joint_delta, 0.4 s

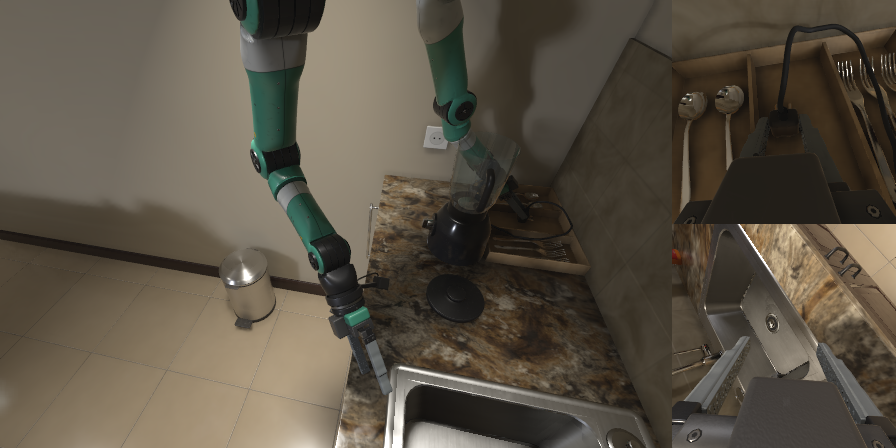R joints 17 -27 101 -1 -32 94, 262 -283 309, 64 -21 -74, -70 26 -67, 80. L joints 60 15 29 82 -25 -107, 288 496 232, 66 31 -68, 42 -91 0, 36. Torso joints 608. Base. Camera 382 -511 922, -50 54 -68, 74 67 -1

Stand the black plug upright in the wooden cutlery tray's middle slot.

R503500501503499495500 L475470624186478839490 B500500500
